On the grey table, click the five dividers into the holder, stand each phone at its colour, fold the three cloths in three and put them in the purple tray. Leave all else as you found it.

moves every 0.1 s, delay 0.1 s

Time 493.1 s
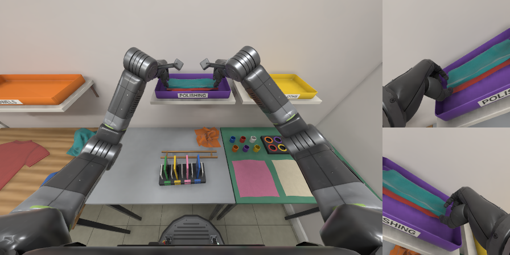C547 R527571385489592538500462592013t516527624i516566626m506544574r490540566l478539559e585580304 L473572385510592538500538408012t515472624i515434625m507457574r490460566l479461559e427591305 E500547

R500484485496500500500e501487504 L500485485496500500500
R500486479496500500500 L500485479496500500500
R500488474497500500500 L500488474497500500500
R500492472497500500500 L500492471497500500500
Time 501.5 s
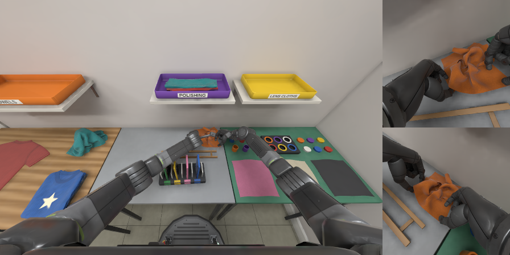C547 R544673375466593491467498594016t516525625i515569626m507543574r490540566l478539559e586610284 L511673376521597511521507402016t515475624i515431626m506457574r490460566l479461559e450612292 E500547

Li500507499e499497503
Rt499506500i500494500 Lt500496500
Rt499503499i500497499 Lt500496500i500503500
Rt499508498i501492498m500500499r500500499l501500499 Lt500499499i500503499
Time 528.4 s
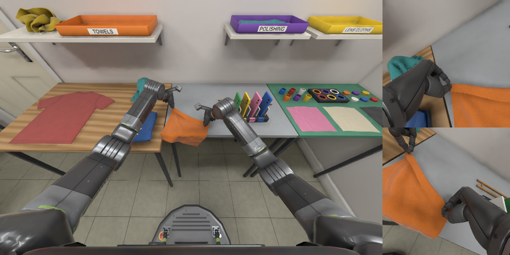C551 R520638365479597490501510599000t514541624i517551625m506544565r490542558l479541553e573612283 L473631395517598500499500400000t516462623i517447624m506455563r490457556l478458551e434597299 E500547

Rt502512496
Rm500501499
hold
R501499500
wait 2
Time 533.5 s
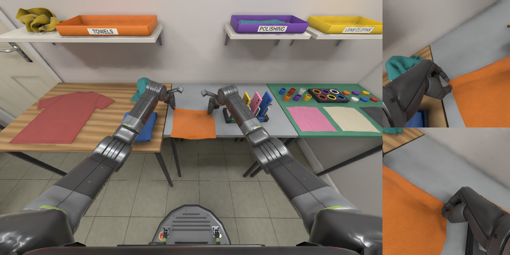C551 R527638389479597490501510599000t514541624i517550625m506545563r490543556l478542551e566599296 L474632394517598500499500400006t515469624i516438625m507456568r490459561l478460555e434597298 E500547

R500492499 L500494499i500498500m500500502r500500502l500500502
R500487499 L500492499m500500502
R500482499 L500491498m500500502r500500502l500500502
R500482499 L500491498m500500502r500500502
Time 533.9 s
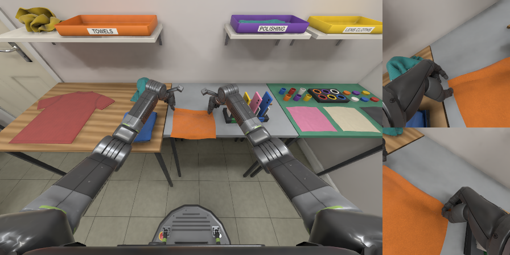C551 R527636388479597490501510599000t514541624i517551625m506545563r490543556l478542551e567598296 L474630394517598500499500400016t515475624i515431625m507456571r490459564l478460558e434597298 E500547

R500488499 L500493498
Lm500500502l501501501
hold
hold
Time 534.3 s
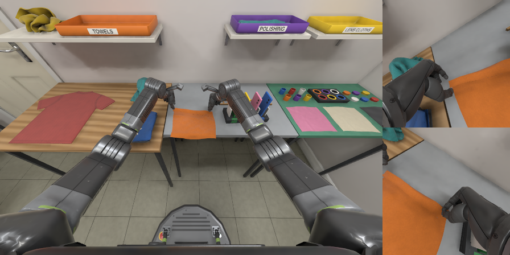C551 R527631389479597490501510599000t514541624i517551625m506545563r490543556l478542551e567597297 L474628394517598500499500400017t515475624i515431625m507456573r490459566l479461559e434596299 E500547

Rt501504499i500497499l500500499e506494503
R500498499i500498499m500499502r500500501l501499501e513489505
Rt501503499m500499503r500499502l501499502e515485506
Ri501497499m500499503r500499503l501499503e515484506
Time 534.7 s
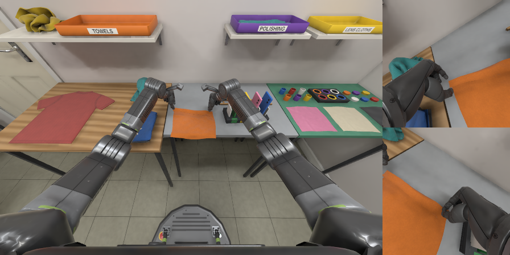C551 R527631388480597490501510599000t514541624i517552626m506544565r490542557l478541552e572593298 L474628394517598500499500400017t515475624i515431625m507456574r490459566l479461560e434596299 E500547

Rm500500503e514482506
Rr500500502e512482506
Rl500500501e511481506
Re510481506 L500499499
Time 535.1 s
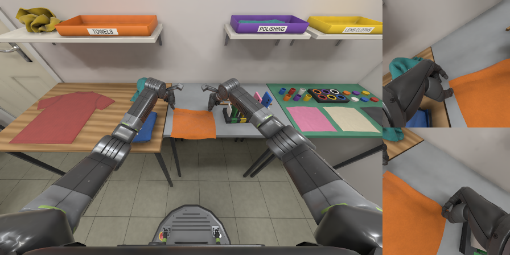C551 R527631389480597490501510599000t514541624i517552626m506544567r490542560l478540554e578586301 L474628394517598500499500400017t515475624i515431625m507456574r490459566l479461560e434596299 E500547

Re508481506
Re506480505
R500499499e504484504
hold
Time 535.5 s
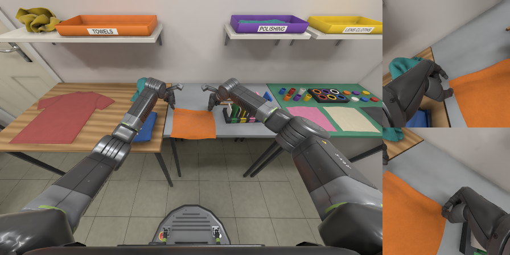C551 R527631389479597490501510599000t514541624i517552626m506544568r490542560l478540555e581580302 L474628394517598500499500400017t515475624i515431625m507456574r490459566l479461560e434597299 E500547

hold
hold
hold
Le493493503
Le485487505
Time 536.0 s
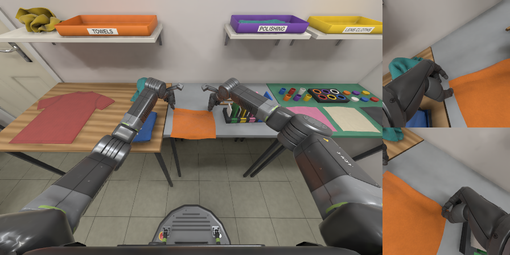C551 R527631389479597490501510599000t514541624i517552626m506544568r490542560l478540555e581577303 L474628394517598500499500400017t515475624i515431625m507456574r490459566l479461560e434596299 E500547

Le484485506
Ri500497499 Le486485506
Le487483506
Le488482506
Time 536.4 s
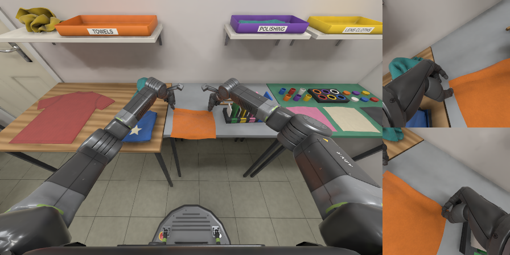C551 R527631389479597490501510599000t514541624i517552626m506544568r490542560l478540555e581577303 L474628394517599500499500400017t515475624i515431625m507456574r490459566l479461560e427591301 E500547

Rt501503498 Le489482506
Le492485505
hold
Rt501503499
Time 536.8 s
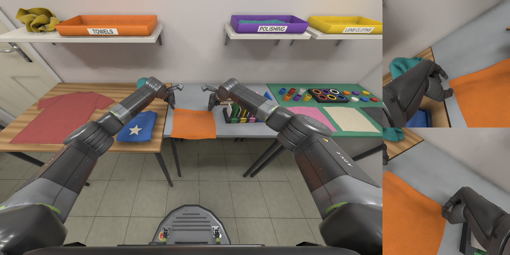C551 R527631389479597490501510599000t514541623i517552626m506544568r490542560l478540555e581578303 L474628394517598500500500400017t515475624i515431625m507456574r490459566l479461560e422584303 E500547

hold
hold
R501494495503500500500t501501500i500499500m500499501r500499501 L500497493501500500500t500505500i500495500
R502490491506500500500t500492501i499509501m500499503r500500502l501500502 L501495486502500500500t500507500i500493500
R504487486509500500500t500480501i498522501m500500505r500500503l500500502 L501493479503500500500
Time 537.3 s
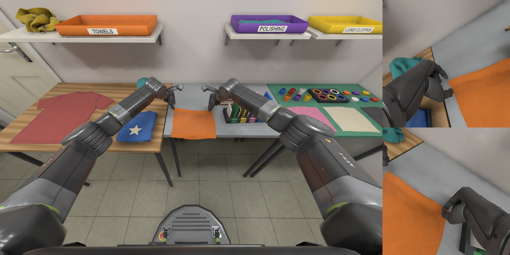C551 R528630388479598493501507600000t514540624i517552626m506544568r490541561l478540555e583577302 L474627392517598501499501400020t515478624i515429625m507456574r490459566l479461560e421584302 E500547

R503486481511500501500t500477500i498524499m500500506r500501503 L502493474504500500500
R502488475512500501500i499518498m500500504r500500502l500500502 L501494470506500500500
R501492471511500501500t501492500r500500502 L501495467508501500500
R500496467510500501500t501498500i500502500 L501497466509501500500
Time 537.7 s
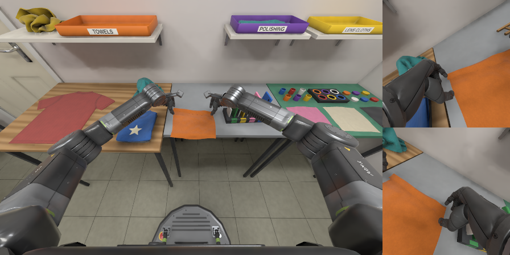C551 R529625380479597509501491600027t514518624i515576626m506543574r490542564l478540557e594579296 L475625381517598509499509400027t515482624i515424625m507456574r490459566l479461560e412588297 E500547

R500498466510500502500r500499501l500499501e523509480 L500499465509500501500e478510481
R500499465510500502500r500499501 L500499465509500501500
R500500466510499501500 L500499466510500500500
R500501467510499501500t500501500i500499499r500499501l501500501 L500501467511500500500
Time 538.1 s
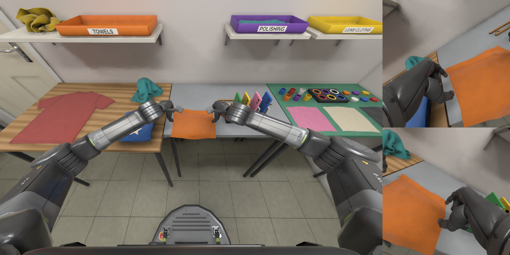C551 R529624366477594524502476597029t515517624i515577626m506543574r490541565l478539559e605583287 L475624367517596523499523403027t515482624i515424625m507456574r490459566l479461560e402593289 E500547

R501502469512499501500l501500501 L500502468512500501500
R501503472514500501500 L500503470514500501500
R501503474515500502500e511516475 L500504473515499501500e491515477
R501504475516499502500e509515474 L501505474516499501500e493515477
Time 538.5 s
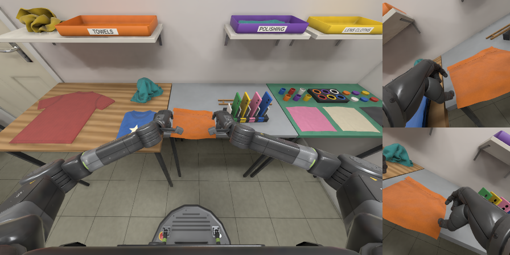C551 R529625354475588541502458591028t515517624i515576625m506543574r490540566l479539560e611590276 L475625355516590541499542409027t515482624i515424625m507456574r490459566l479461560e396600279 E500547

R502506475516499501500e507517473 L500505475516500501500
R502509476516499501500e504518473 L500508476516500500500
R501513479515499501500 L500513478515500500500
R500519485512500500500 L500519485512500500500
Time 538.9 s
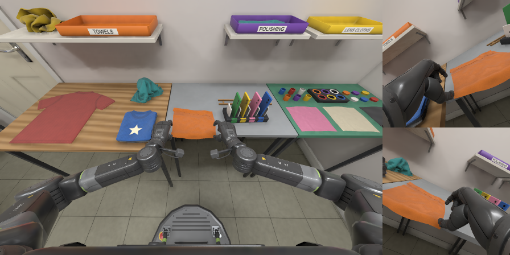C551 R530628345473575560501438578028t515517624i515576625m506543574r490540566l479539560e614597265 L475628346515578561500562421027t515482624i515424625m507456574r490459566l479461560e394606268 E500547

R500523493509500500500 L500524493509500500500
R499525502505500500500 L500526501505500500500
R499523508502500500500 L500523508502500500500
R500517510 L500518510501500500500
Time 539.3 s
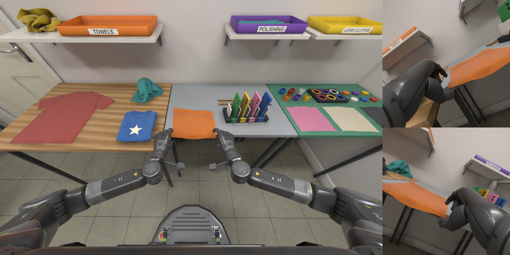C551 R530639344473568568501430571028t515517624i515576625m506543574r490540566l479539560e611606258 L475639344515570569499570429027t515482624i515424625m507456574r490459566l479461560e396613261 E500547

R500512509 L500513509e505502504
R500507505 L500506505
hold
hold
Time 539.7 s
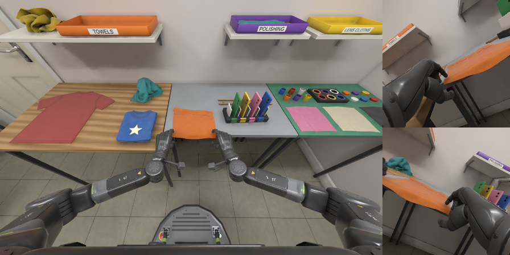C551 R530643346473568568501430571028t515517624i515576625m506543574r490540566l479539560e609607259 L475643347515570570499571429027t515482624i515424625m507456574r490459566l479461560e397613261 E500547

hold
R500499502 L499500506
R500499504 L499501512
R500500505 L500501516
R500500504e500498505 L500500516
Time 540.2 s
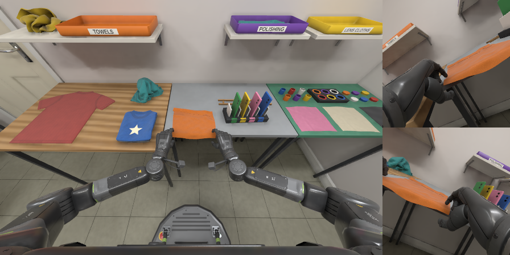C551 R530643347473568568501430571028t515517624i515576625m506543574r490540566l479539560e609607259 L475643349515570570499571429027t515482624i515424625m507456574r490459566l479461560e398613263 E500547

R500499504 L500501510
R501499505 L500502503
R500499504 L500502500
R500499503
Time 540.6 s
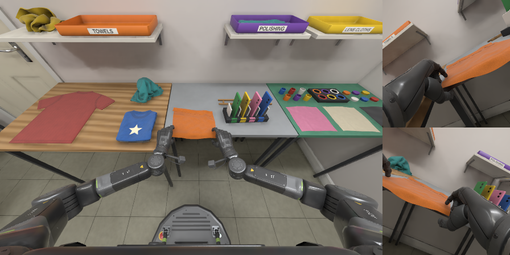C551 R530643349473568568501430571028t515517624i515576625m506543574r490540566l479539560e608606261 L475644354515570570499571429027t515482624i515424625m507456574r490459566l479461560e399613264 E500547

R500499503 L500500498
R500499503 L499500496
R499499503 L499500495
R499498502 L500499495
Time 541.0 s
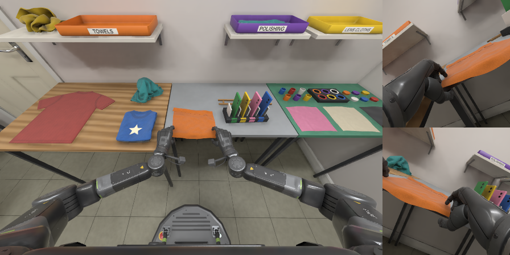C551 R530643350473568568501430571028t515517624i515576625m506543574r490540566l479539560e608607261 L475644353515570570499571429027t515482624i515423625m507456574r490459566l479461560e399614264 E500547

R500498502 L500499497
R500498502
L500496500
R500499501 L500494501
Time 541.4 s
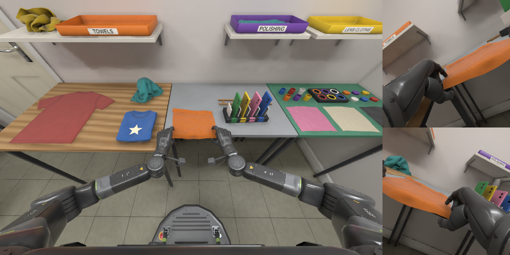C551 R530643352473568568501430571028t515517624i515576625m506543574r490540566l479539560e608606262 L475644352515570570499571429027t515482624i515423625m507456574r490459566l479461560e399614263 E500547

L500494501
L500497501
L500499500
hold
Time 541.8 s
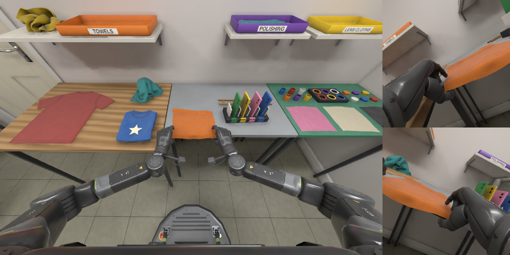C551 R530642352473568568501430571028t515517624i515576625m506543574r490540566l479539560e608606262 L475643352515570570499571429027t515482624i515424625m507456574r490459566l479461560e399613264 E500547

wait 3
L500499500
hold
hold
R500497498t500504500i500496500 L500497499t501495500i500505500
R500495497 L500495498
R500494497t500504500 L500493498t500495500i500505500e498496503
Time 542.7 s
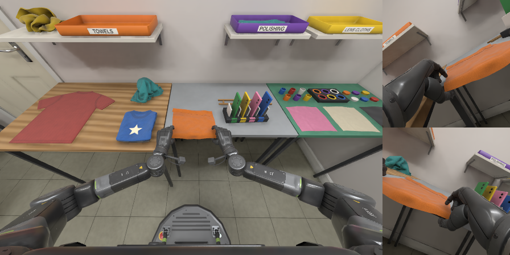C551 R530642351473568568501430571025t515519624i515574625m506543574r490540566l479539560e608606262 L475642352515570570499571429024t515480624i515426625m507456574r490459566l479461560e399613264 E500547

R500493498t500504500i500497500 L500493498t500496500i500505500
R499494498i500497500 L500494497i500505500
R500495497t500503500 L499496497t500497500i500505500
R500496496t500503500i500497500 L499496497t500497500i500505500
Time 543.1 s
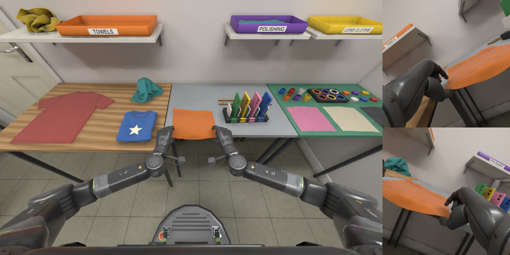C551 R530640350473568568501430571018t515524624i516571625m506543574r490540566l479539560e609606262 L475640351515570570499571429015t515475624i515433626m507456574r490459566l479461560e398612264 E500547

R500497497t500504500i500497500 L499497497t500497500i500505500
R499498497 L500498497t500496500i500505500
R500499497t500504500i500497500 L500499497t500496500i501506500
R500500497t499504500i499497500 L500499497t500496500i501506500
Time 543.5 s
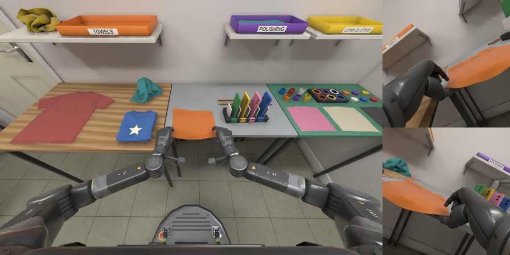C551 R530639349473568568501430571014t515527624i516568625m506543574r490540566l479539560e609605261 L475639350515570570499571429009t515471624i515438626m507456574r490459566l479461560e397612264 E500547

R500500497i499497500 L500500497t500496500i501506500
R500500497t500503500i500497500 L500501497t499496500i500506500
R500500498t500503500i500496500 L500501497t499496500i500506500
R500500498t500504500i500496500 Lt500496500i501506499
